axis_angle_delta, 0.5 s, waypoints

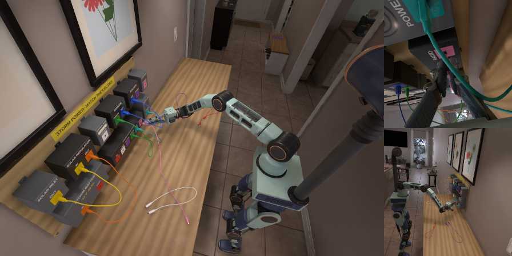R 754 -135 159, 71 70 0, 1 0 -100, 8. Base. Camera 335 625 992, 13 -69 -71, -97 -25 7

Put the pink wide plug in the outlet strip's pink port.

position: 1.4 0.0 0.0; rotation: 0.00 0.04 -1.00 0.3; gripper: 0.4
